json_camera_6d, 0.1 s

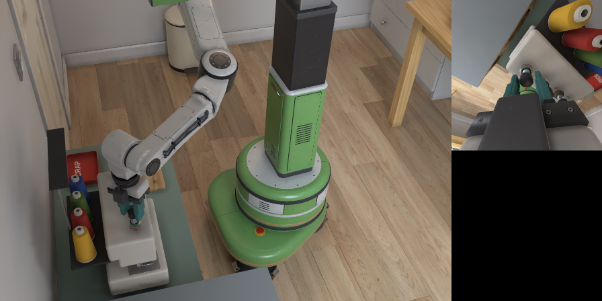R -243 159 1451, -1 73 69, -90 -30 31, 34. Base. Camera 2128, 0 -73 -69
{"arm": {"position": [-0.243, 0.159, 1.451], "rotation": [-0.430, 0.618, -0.659, -0.903, -0.300, 0.308], "gripper": 0.034}, "base": [0.000, 0.000, 0.000]}

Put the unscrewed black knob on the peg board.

{"arm": {"position": [-0.242, 0.159, 1.451], "rotation": [-0.798, 0.412, -0.439, -0.602, -0.549, 0.579], "gripper": 0.034}, "base": [0.000, 0.000, 0.000]}
